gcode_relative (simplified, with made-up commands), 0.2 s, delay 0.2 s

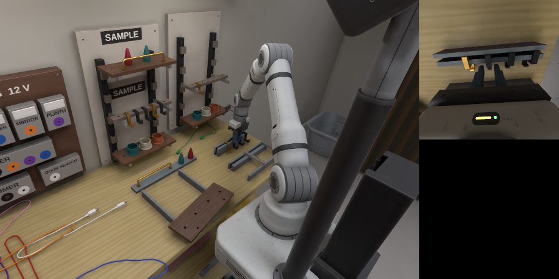R 528 -303 62, 0 0 -100, 8 -100 0, 22. Base. Camera -169 586 793, 59 -59 -55, -67 -74 8

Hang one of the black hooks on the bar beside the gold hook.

G91 G1 X0.6 Y0.0 Z-6.6
